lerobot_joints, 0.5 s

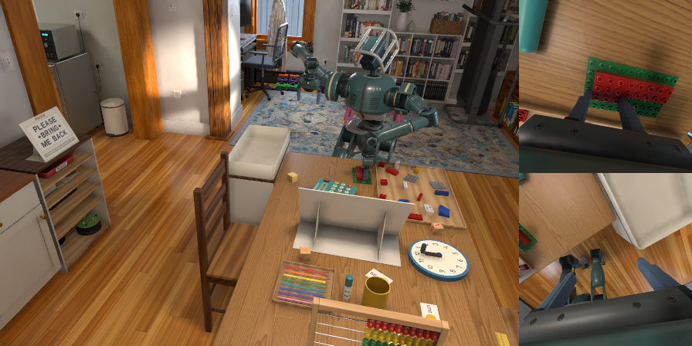R joints -7 129 31 122 -47 85 -136, 319 -266 1054, 0 0 -100, 0 -100 0, 110. L joints 95 34 -115 92 -85 69 -12, 479 166 769, -3 1 -100, -93 -37 2, 47. Torso joints 299. Base. Camera 2262 609 1768, -74 -46 -49, -53 85 1
{"right_j1.pos": -7.4, "right_j2.pos": 129.3, "right_j3.pos": 31.1, "right_j4.pos": 122.0, "right_j5.pos": -46.6, "right_j6.pos": 84.9, "right_j7.pos": -136.4, "right_grip.pos": 100, "left_j1.pos": 94.9, "left_j2.pos": 33.5, "left_j3.pos": -114.9, "left_j4.pos": 91.9, "left_j5.pos": -85.1, "left_j6.pos": 69.4, "left_j7.pos": -11.8, "left_grip.pos": 42, "t1.pos": 299.3, "forward.pos": 0.0, "left.pos": 0.0, "turn_left.pos": 0.0}

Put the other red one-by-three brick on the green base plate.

{"right_j1.pos": -7.4, "right_j2.pos": 129.3, "right_j3.pos": 31.1, "right_j4.pos": 122.0, "right_j5.pos": -46.6, "right_j6.pos": 84.8, "right_j7.pos": -136.3, "right_grip.pos": 100, "left_j1.pos": 95.1, "left_j2.pos": 33.3, "left_j3.pos": -115.0, "left_j4.pos": 91.6, "left_j5.pos": -84.2, "left_j6.pos": 69.8, "left_j7.pos": -12.2, "left_grip.pos": 56, "t1.pos": 300.5, "forward.pos": 0.1, "left.pos": -0.1, "turn_left.pos": 0.0}
